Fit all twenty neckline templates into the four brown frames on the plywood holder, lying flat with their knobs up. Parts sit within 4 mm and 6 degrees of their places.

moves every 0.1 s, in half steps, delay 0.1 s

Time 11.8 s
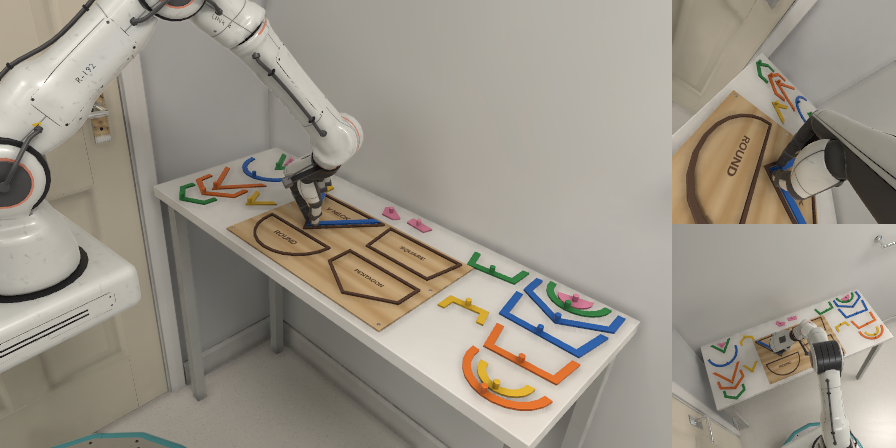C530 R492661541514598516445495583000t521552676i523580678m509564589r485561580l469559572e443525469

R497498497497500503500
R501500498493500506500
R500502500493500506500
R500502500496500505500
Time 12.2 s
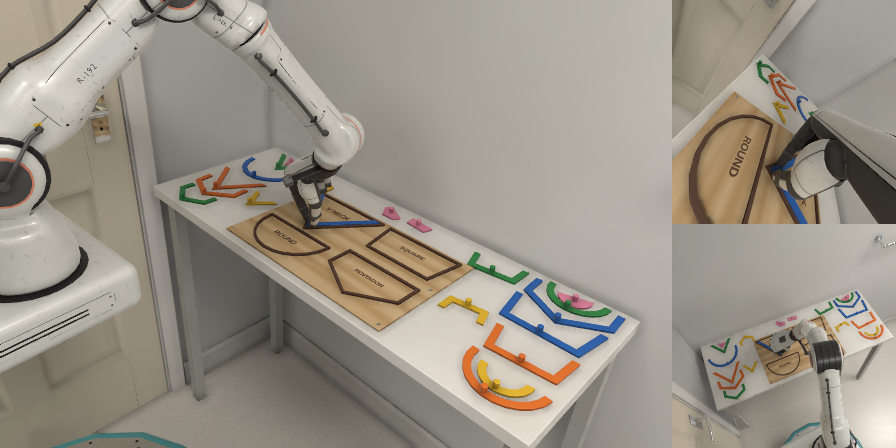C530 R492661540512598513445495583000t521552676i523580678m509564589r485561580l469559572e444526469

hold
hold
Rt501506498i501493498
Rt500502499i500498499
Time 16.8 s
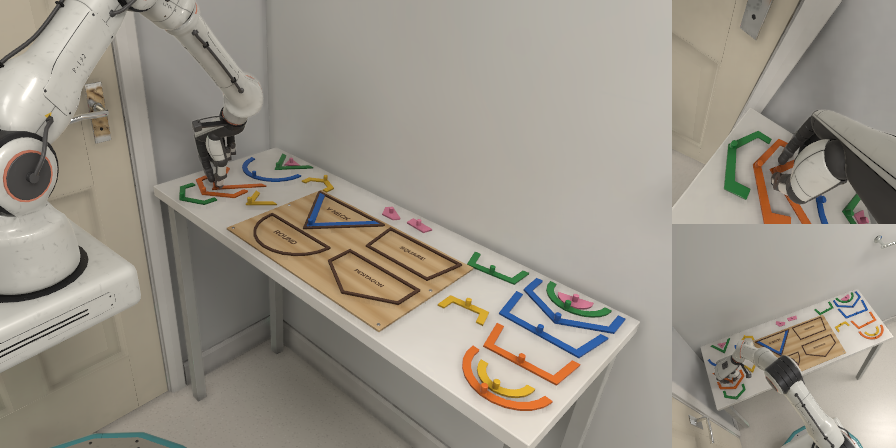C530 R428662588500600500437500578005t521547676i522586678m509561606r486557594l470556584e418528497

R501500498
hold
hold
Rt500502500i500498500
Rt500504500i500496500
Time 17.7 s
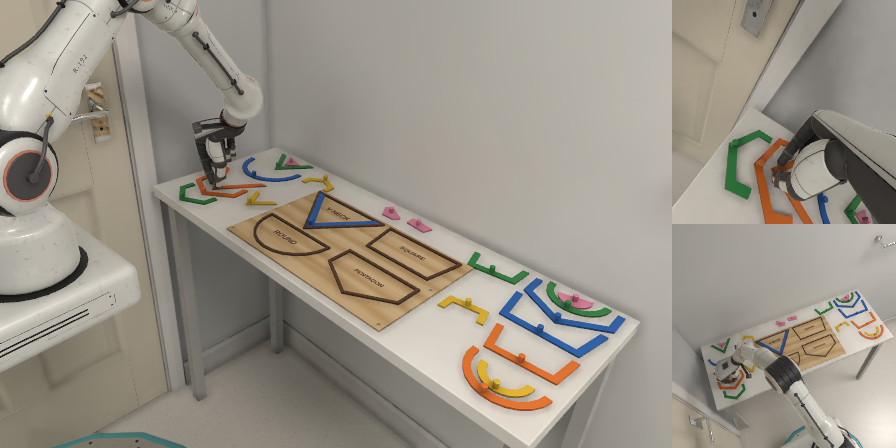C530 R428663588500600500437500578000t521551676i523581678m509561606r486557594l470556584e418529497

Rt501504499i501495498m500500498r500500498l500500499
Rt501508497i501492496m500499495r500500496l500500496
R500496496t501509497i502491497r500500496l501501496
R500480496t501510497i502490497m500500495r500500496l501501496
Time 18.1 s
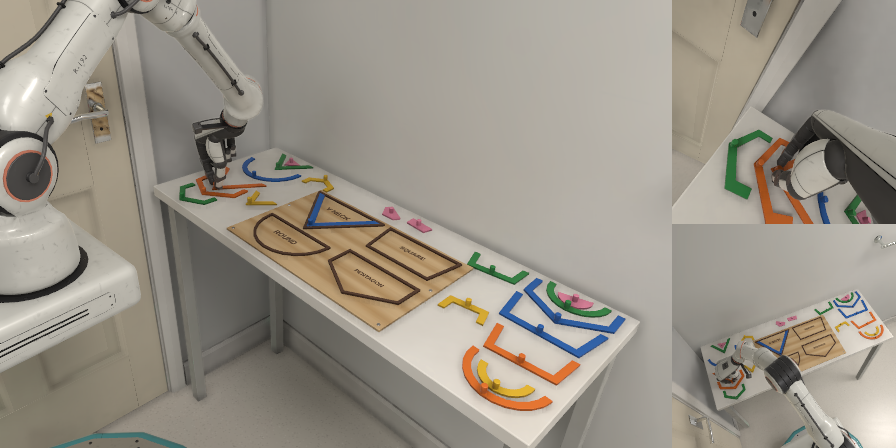C530 R428663588500600500437500578000t521552677i523580678m509561603r486557592l470556582e418529497

R504462495m500500495r500500496l501501497
R521450484m500500495r500500496l500501497
R541448471503502499500i501491497m500500496r499501496l500501497
R566462457503504499500m500500496r499501496l500501497
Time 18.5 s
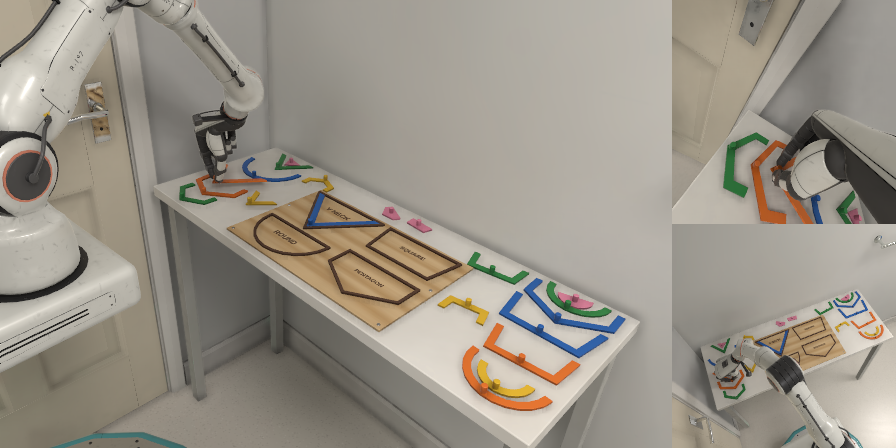C530 R430657587501600501437500578000t521552676i523579678m509561597r486557586l470557578e417525494

R580478447503504499500m500500496r500501496l500501497
R587490441503504497500m500501496r500501497l500501497
R587496441503504497500
R589498442503502497500m500502498r499502498
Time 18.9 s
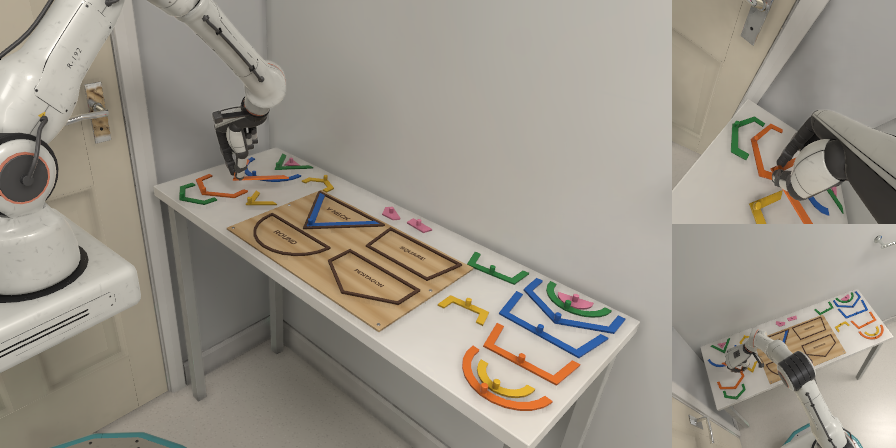C530 R446651577502600504439498580000t521552676i523579678m509562592r486558582l469559574e423521486

R589498442503502497500
R591498441501504496500
R589500442501504496500m500500499r500502499
R586500443503504497500
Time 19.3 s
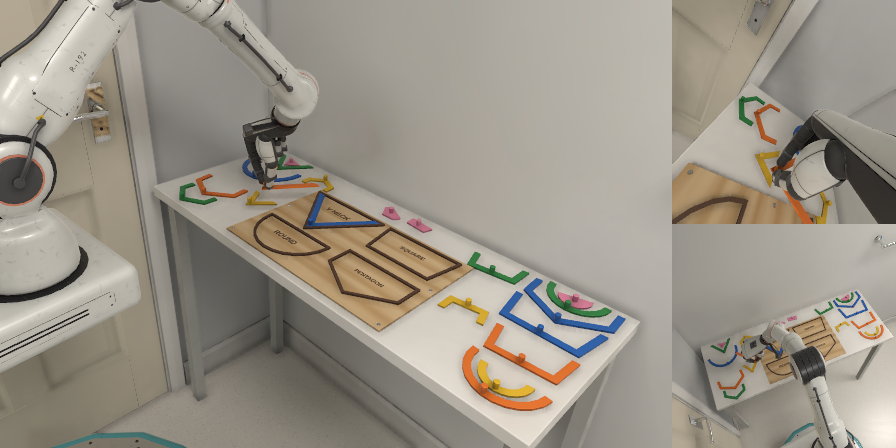C530 R466651564504600507441497581000t521552676i523579678m509564590r486559580l469559573e431521480

R589500440504504495500
R589504442502504494500
R583510446501504496500
R569520454501502496500
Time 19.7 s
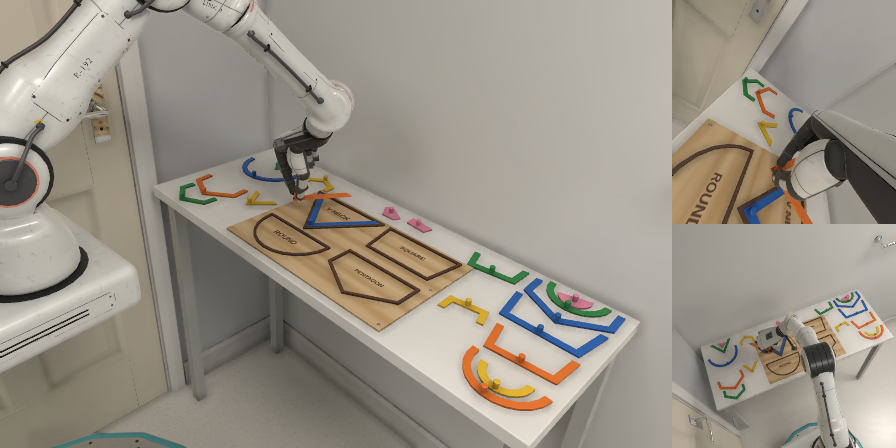C530 R485651553507599510444495582000t521552676i523579678m509564589r486561580l469559573e439524474

R550528466501502496500
R526530482
R507528494
R497516501
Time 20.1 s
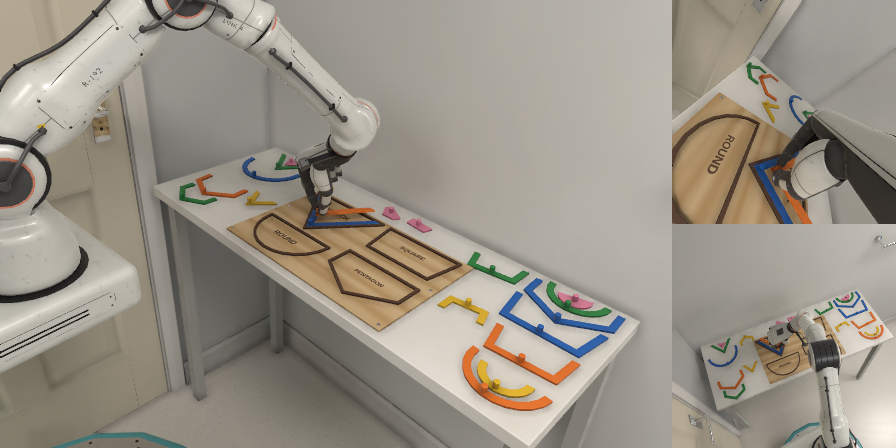C530 R497657545508599511445495583000t521552676i523579678m509564589r486561580l469559573e446529471

R497504501
hold
hold
hold
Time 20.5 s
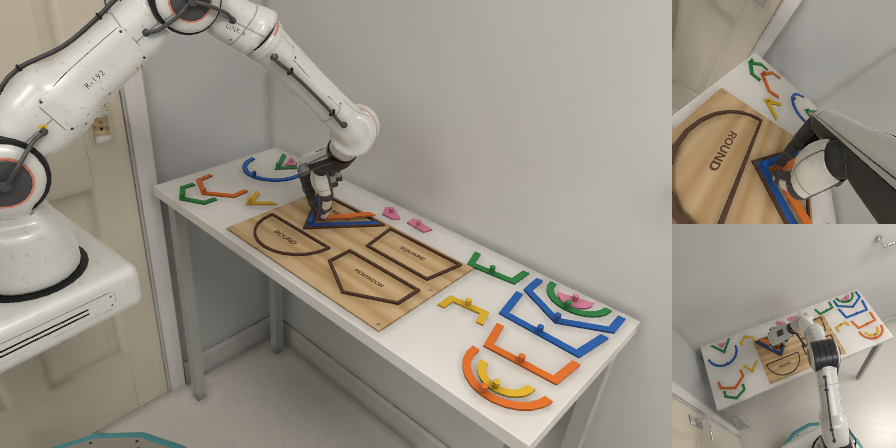C530 R497659545509599511445496583000t521552676i523579678m509564589r486561580l469559573e446530472

hold
R498498499
R497498501
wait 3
R499502497499502502500
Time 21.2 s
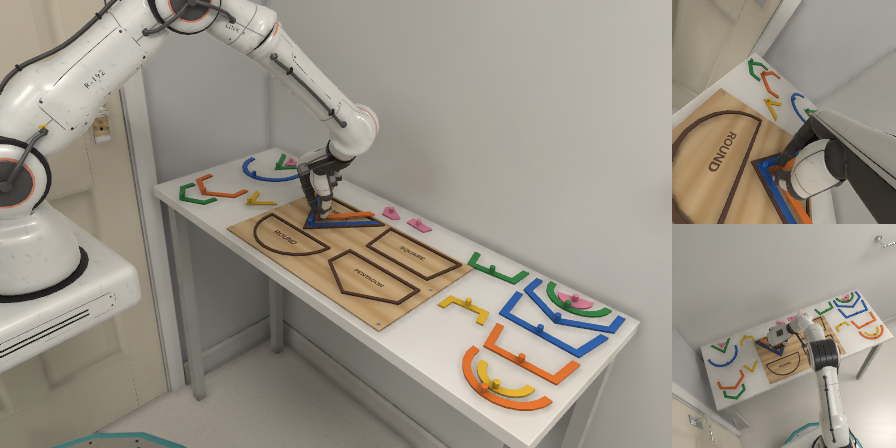C530 R497659546509599511445496583000t521552676i523579678m509564589r486561580l469559573e446530472

R499506497499502504500
R498508499
R496506499
hold
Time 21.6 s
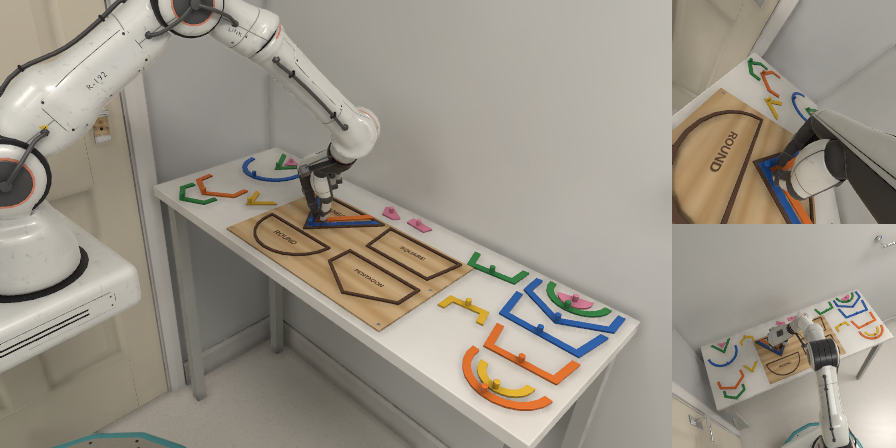C530 R497661545507599510446495584000t521552676i523579678m509564589r486561580l469559573e447531472

R497498497497500501500
R499498497494500504500
R500500500493500506500
R500502500493500506500
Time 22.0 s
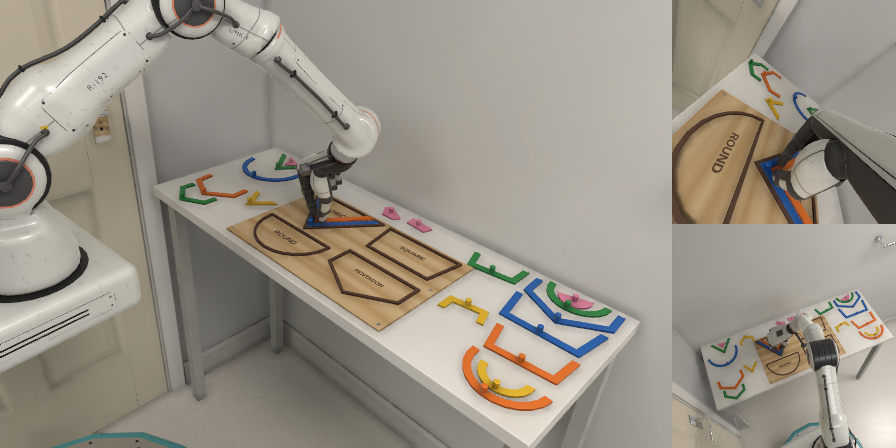C530 R497661545505600507446497584000t521552676i523579678m509564589r486561580l469559573e447532473

R500502500496500505500
hold
R499500497499500502500
hold
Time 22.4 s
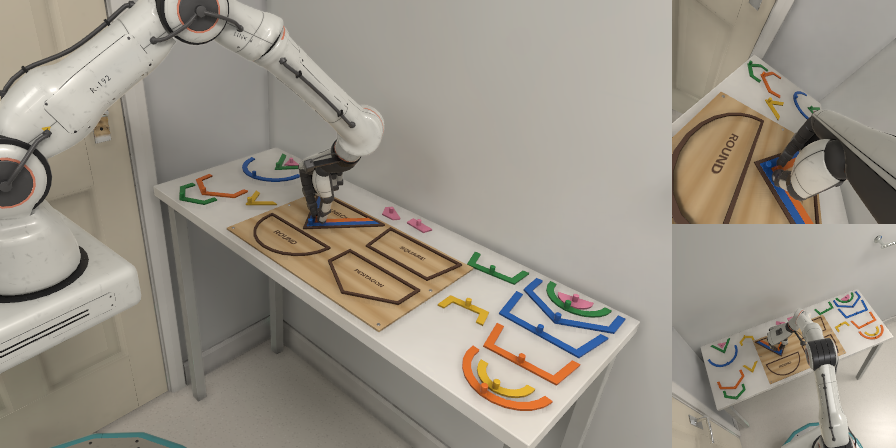C530 R497661545502600505446497584000t521552676i523579678m509564589r486561580l469559573e448534474

Rt503509497
Rt502507498i501493498
R498500499t500502499i500498499
Rt500499500i500501500
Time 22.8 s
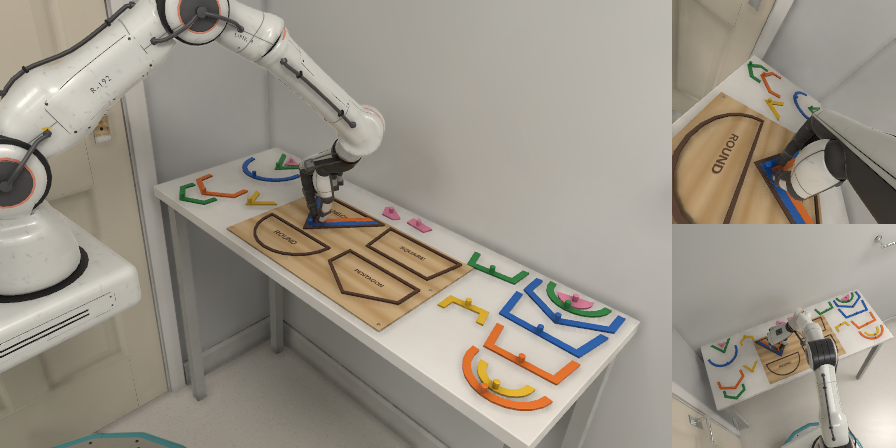C530 R497662545502600504446497584000t521552676i523580678m509564589r486561580l469559573e449534474

Rt500498500i500501500
Rt500498500i500501500
Rt500497500i500502500
Rt500496501i499504500
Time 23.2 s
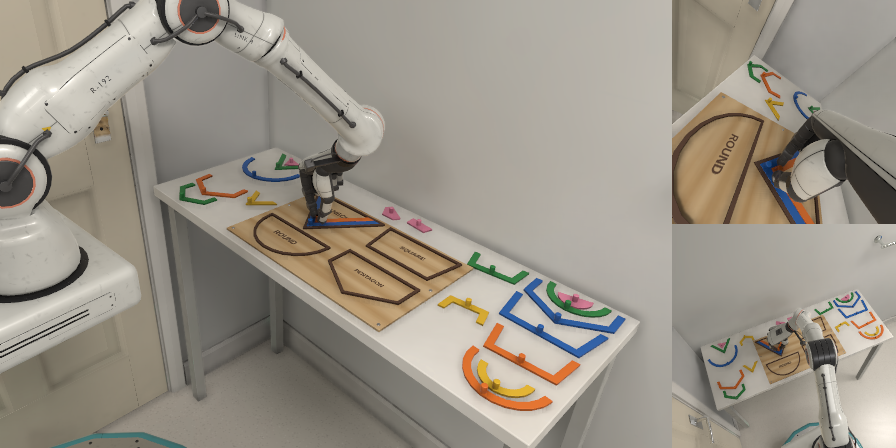C530 R497662545502600504446497584001t521550676i523581678m509564589r486561580l469559573e449534474

Rt500496501
Rt500495501
hold
R499496497
R499484497t500496501
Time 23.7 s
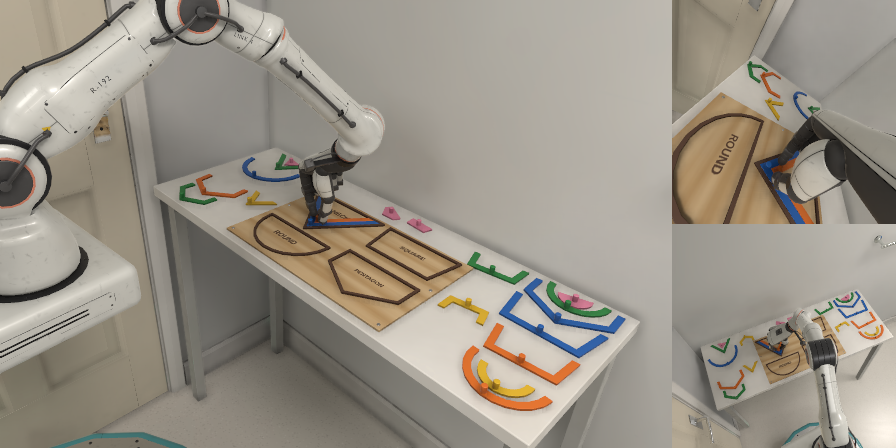C530 R497661545502600504446497584005t521548676i522585678m509564589r486561580l469559573e449534474

R499468504t500498500m500500502r501499501l500499501
R489462530501500498500t501501500i500501500m500499507r501498506l500497504
R474470556501498496500t501502500m500499505r500498505l500498504
R465482579m499499510r499498509l501498507
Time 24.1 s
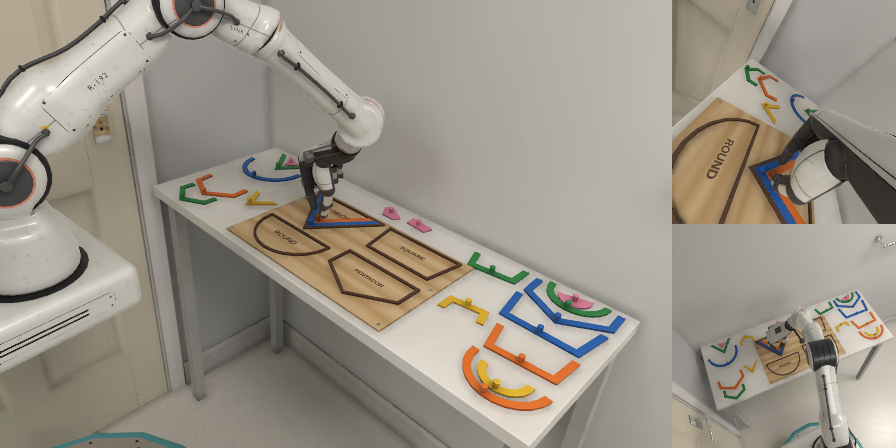C530 R496656548502600505446497584008t521545677i522586678m509563592r487559582l469558574e446532474

R462490588501498496500m499501506
R460496592501496496500m500501505r500499506l501500504
R460498594501496496500m500500503r500500503l501500502
R460498592504498495500m500500503r500500503l500500503
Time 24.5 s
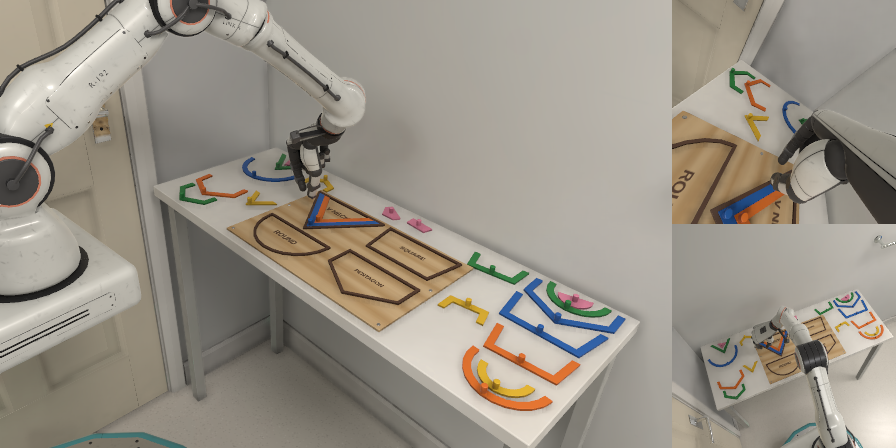C530 R488654566504600505444499583006t521547677i522586678m509563601r486557591l469556581e442534483

R460498592504498495500m500500503l500500502
R461498590503498497500m500500502l500500502
R460498594503498497500m500499502
R460498592506498496500
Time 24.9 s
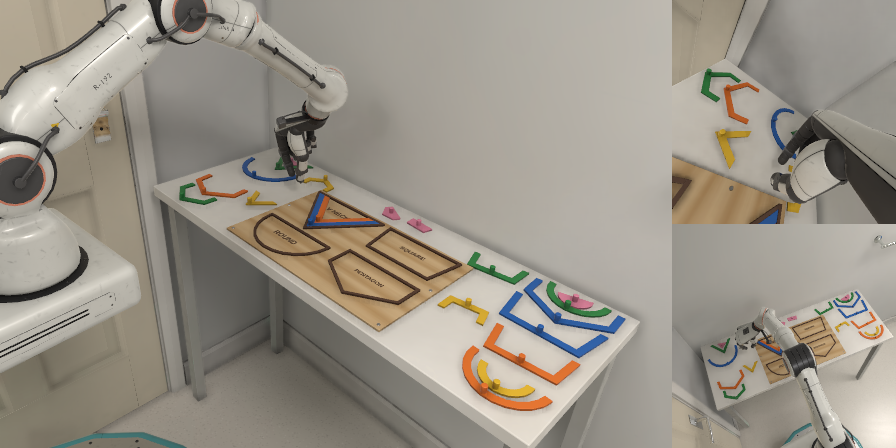C530 R480654587507600505442500582006t521547677i522586678m509563605r486557594l469556584e438539492

R461498590506496496500
R462500588
R462502588503498497500
R469506576504498495500
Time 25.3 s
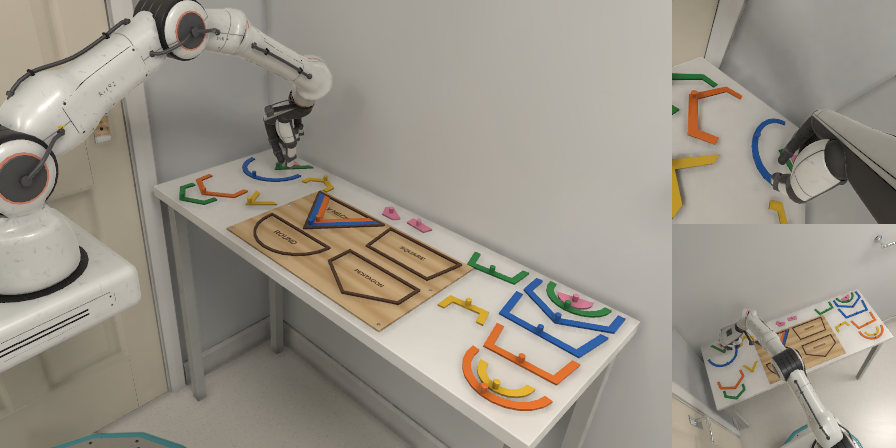C530 R471654607509599506441500580006t521547677i522586678m509562606r486557594l469556585e434549502

R476512557
R486516537
R492516521
R498510506504500500500
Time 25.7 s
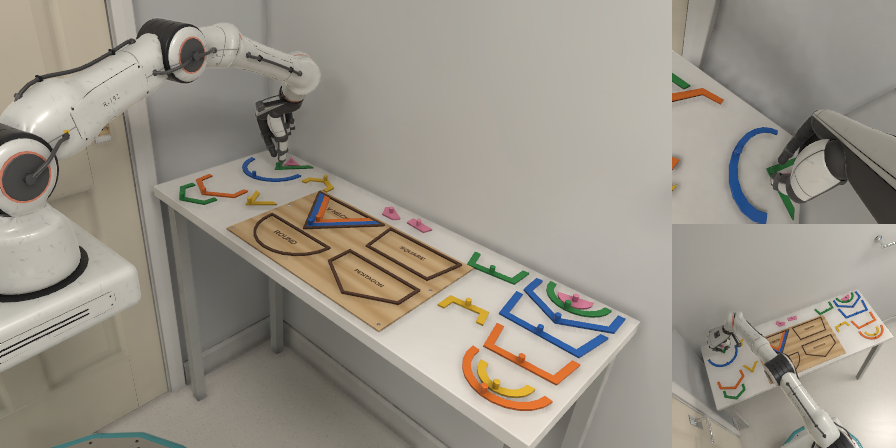C530 R466657621511599507440501580006t521547677i522586678m509562606r486557594l469556585e431561509

hold
R503500497
hold
hold
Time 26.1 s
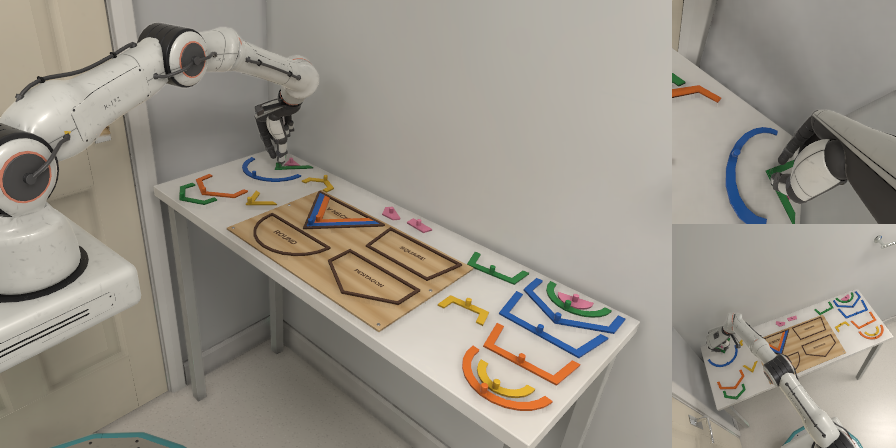C530 R465659622511599508440500580006t521547677i522586678m509562606r486557594l469556585e431562509

hold
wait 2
R500496496
hold
R501496496
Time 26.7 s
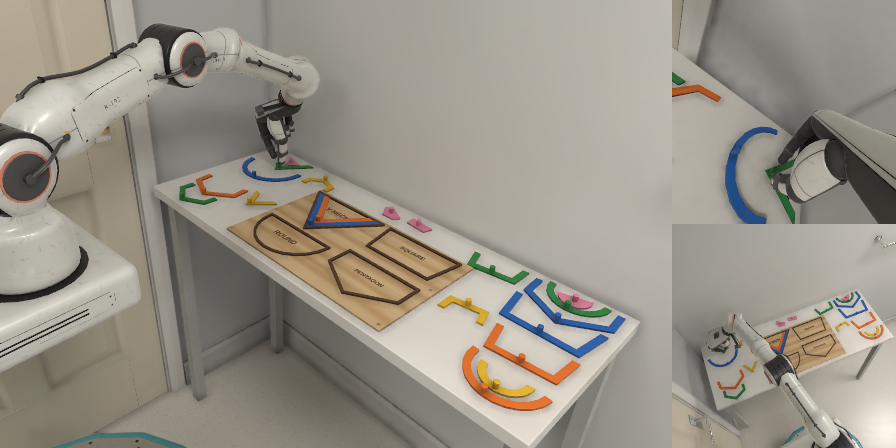C530 R465659622511599509440500580006t521547677i522586678m509562606r486557594l469556585e432562509

hold
hold
hold
R499508497
R499518497
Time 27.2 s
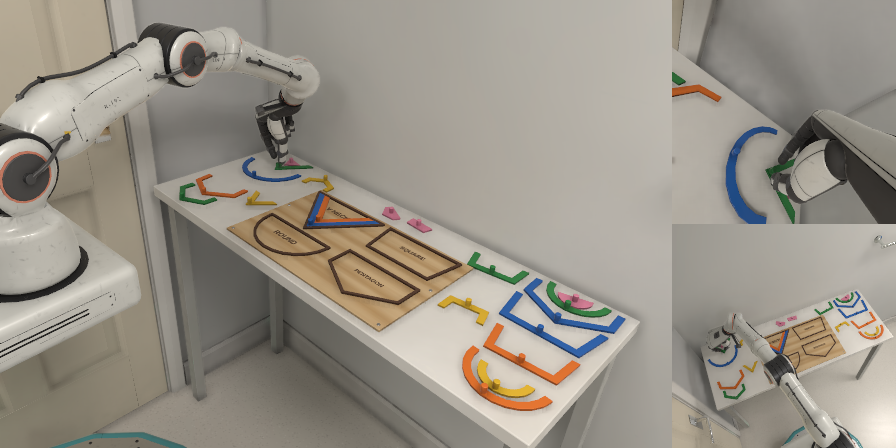C530 R466659622511599509440500580006t521547677i522586678m509562606r486557594l469556585e432562509

R500520496
R501514496
R501506498
hold
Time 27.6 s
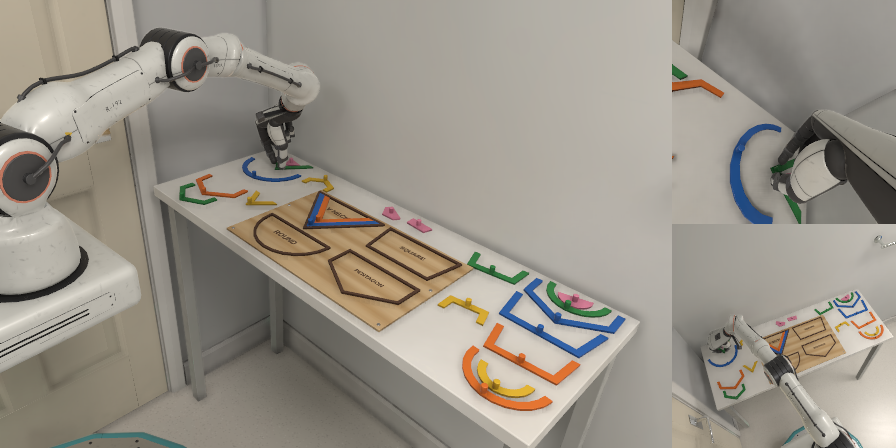C530 R466663622511599508440500580006t521547677i522586678m509562606r486557594l469556585e432564509

hold
hold
Rt500506500i500495500
hold
Rt500506500i501494500
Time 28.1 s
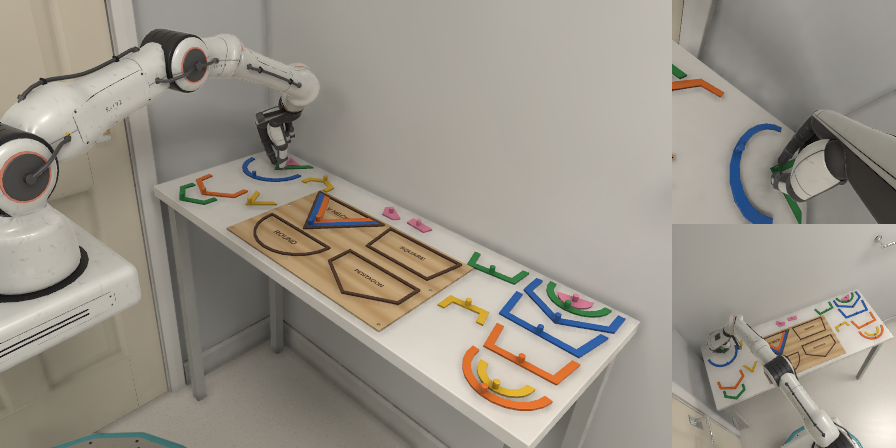C530 R466663622511599509440500580001t521550677i522583678m509562606r486557594l469556585e432564509

Rt500505500i501494500
Rt500503499i500496499m500500499
R500500496t501506497i501493497m500500496r500500497l501500497
Rt501510496i502490496m500499495r500500496l501501496
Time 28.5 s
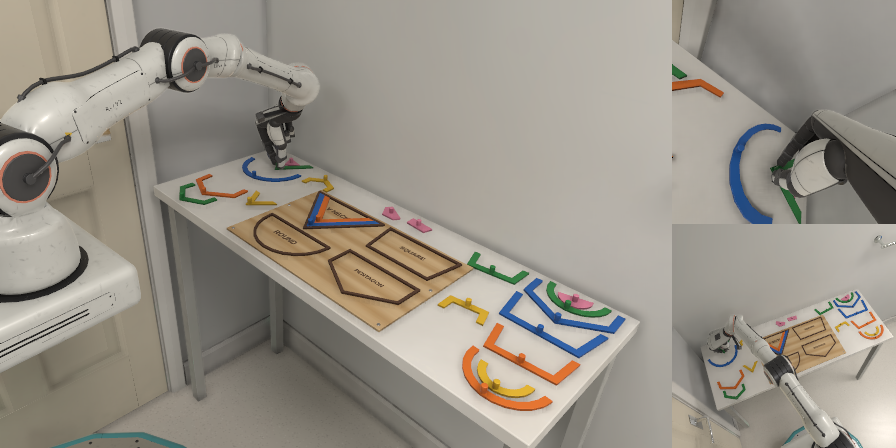C530 R466663622511599509440500580000t521552677i523580679m509562605r486557594l469556585e432564509

Rm500500495r500500496
R501488498t501510497m500500495r500500496l501501496
R501472498m500500496r500500496
R506456485501500498500m500500496r500501496l500501497
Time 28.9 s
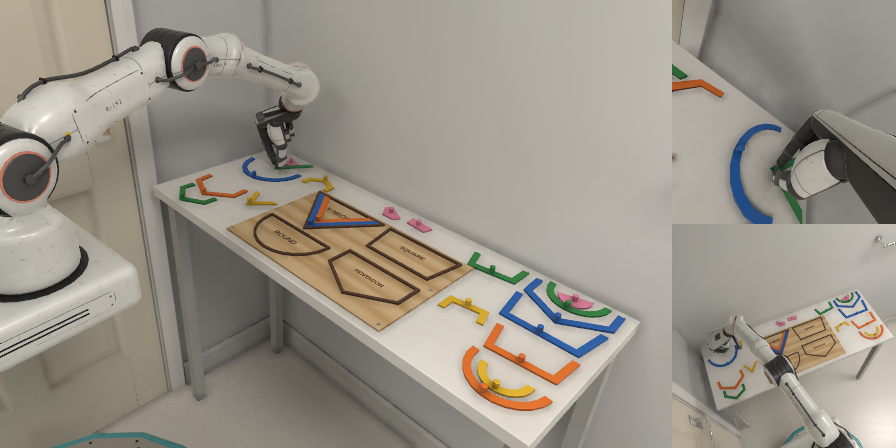C530 R466662622511599509440500580000t522553676i523580678m509562598r486557588l470557579e432564509

R514448463m500500496r500501496l500501497
R527452440503502499500m500500496r500501496l500501497
R537470420503502499500m500500496r499501496l500501497
R544486408503502499500m500501496r499501497l500501497
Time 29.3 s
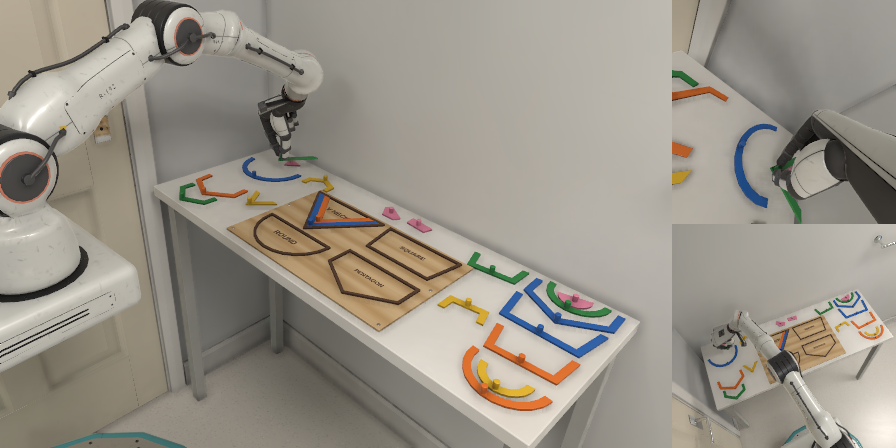C530 R470652613513599510441499580000t521553676i523580678m509562593r486558583l470558575e432551504

R546494404
R546498404502502501500m500502498r500502498
R546500404503502499500
R546500402501502498500
